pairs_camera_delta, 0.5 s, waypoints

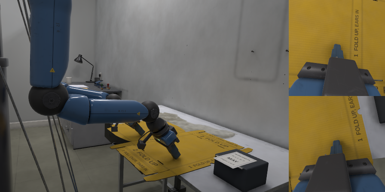R 122 227 826, 48 78 41, 48 15 -86, 0. L -15 182 1073, 57 69 44, 48 16 -86, 0. Base. Camera 1087, 4 -99 -15

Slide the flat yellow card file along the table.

R: position x=-37 y=+7 z=-18 rotation rx=-0.3 ry=+0.2 rz=+0.7 | L: position x=-38 y=+8 z=-16 rotation rx=-0.6 ry=-2.8 rz=+0.8 | base forward=+0 left=+1 turn_left=+0.0
